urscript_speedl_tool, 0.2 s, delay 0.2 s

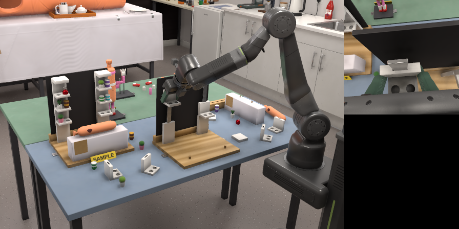R 8 616 1589, -32 80 50, 84 0 54, 57. Base. Camera 1607, 1 40 92, 100 -3 0

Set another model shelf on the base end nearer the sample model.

speedl(in_tool([-0.092, -0.004, 0.127, 0.00, 0.00, 0.00]), a=5)
rq_move(141)
set_base([0.000, 0.000, 0.00])
